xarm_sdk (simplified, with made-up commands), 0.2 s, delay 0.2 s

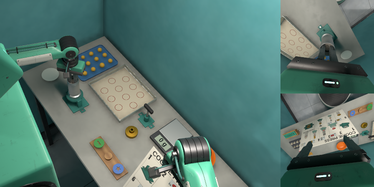R 459 -200 397, 0 0 -100, 0 100 0, 110. L 384 464 170, 0 0 -100, -76 65 0, 15. Base. Camera 131 -398 1281, 35 48 -80, 87 -48 9
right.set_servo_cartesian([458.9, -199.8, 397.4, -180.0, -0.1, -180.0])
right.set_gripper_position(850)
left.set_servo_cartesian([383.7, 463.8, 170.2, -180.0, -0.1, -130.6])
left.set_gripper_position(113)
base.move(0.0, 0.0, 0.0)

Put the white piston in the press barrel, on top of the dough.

right.set_servo_cartesian([459.0, -199.9, 397.4, -180.0, -0.1, -180.0])
left.set_servo_cartesian([383.7, 463.8, 170.4, -179.9, -0.1, -130.6])
left.set_gripper_position(229)
base.move(0.0, -0.1, 0.0)
